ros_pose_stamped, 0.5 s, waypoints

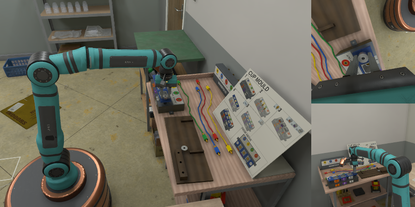R 656 262 965, 0 0 -100, -99 -11 0, 28. Camera 706 -725 1671, -8 79 -61, 99 10 0
pose: {position: {x: 0.6560, y: 0.2616, z: 0.9646}, orientation: {x: 0.745, y: -0.667, z: -0.003, w: 0.000}}
gripper: {position: 0.0284}

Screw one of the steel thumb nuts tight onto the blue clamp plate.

pose: {position: {x: 0.6561, y: 0.2615, z: 0.9633}, orientation: {x: 0.185, y: -0.983, z: -0.002, w: -0.001}}
gripper: {position: 0.0002}
